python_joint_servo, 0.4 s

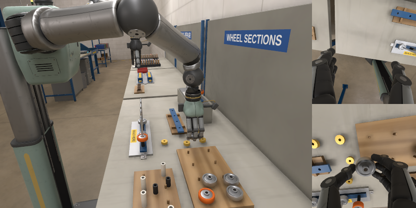R joints 98 33 -122 85 -62 8 -119, 586 -241 92, 1 0 -100, -14 -99 0, 43, tips 0 -28 145, 23 25 146, 0 33 147, -23 25 146. L joints 147 57 -140 126 -75 23 -121, 425 330 301, 0 0 -100, 0 -100 0, 126, tips 0 76 145, 23 -74 147, 0 -74 147, -23 -74 147. Torso joints 844. Base. Camera 332 -915 488, 15 93 -35, 98 -17 -5
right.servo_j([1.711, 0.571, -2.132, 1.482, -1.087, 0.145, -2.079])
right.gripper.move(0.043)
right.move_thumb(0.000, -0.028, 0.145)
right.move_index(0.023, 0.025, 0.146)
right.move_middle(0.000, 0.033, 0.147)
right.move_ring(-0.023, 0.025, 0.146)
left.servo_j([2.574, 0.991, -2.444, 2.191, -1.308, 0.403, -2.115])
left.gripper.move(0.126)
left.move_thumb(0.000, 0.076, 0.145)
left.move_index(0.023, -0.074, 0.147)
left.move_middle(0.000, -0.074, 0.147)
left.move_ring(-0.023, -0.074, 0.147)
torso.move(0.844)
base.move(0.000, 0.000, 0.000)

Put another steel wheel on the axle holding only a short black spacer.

right.servo_j([1.775, 0.563, -2.030, 1.765, -1.196, 0.089, -1.776])
right.gripper.move(0.029)
right.move_thumb(0.000, -0.028, 0.144)
right.move_index(0.023, 0.028, 0.147)
right.move_middle(0.000, 0.028, 0.147)
right.move_ring(-0.023, 0.027, 0.147)
left.servo_j([2.573, 0.990, -2.444, 2.190, -1.307, 0.402, -2.115])
